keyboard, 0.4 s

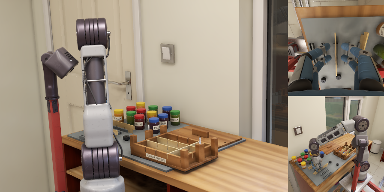R -219 531 1934, 0 100 0, 74 0 67, 27, tips 19 -22 147, 18 21 146, -18 21 146, -18 -21 147. Base. Camera 601, -1 22 98, 100 5 0

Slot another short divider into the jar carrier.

> d1 f2 s2 e1 x2 thumb 0 2 0 index 0 -2 -1 middle 0 -2 -1 ring 0 2 0
